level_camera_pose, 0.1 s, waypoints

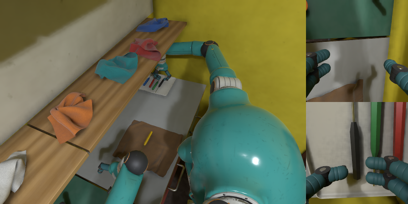R 3 809 1011, -1 100 0, -91 -1 42, 22, tips 0 -20 130, 12 19 131, -12 19 131. L -220 708 288, -56 82 14, -73 -56 38, 79, tips 0 49 145, 12 -47 147, -12 -48 147. Base. Camera 1659, -5 71 70, 100 7 0
R501702503499600500409499542022t500500500i500500500m500500500 L445677322444582514427444538079t500500500i500500500m500500500 B500500500

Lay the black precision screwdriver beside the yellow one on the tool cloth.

R501704503499600500409499542023
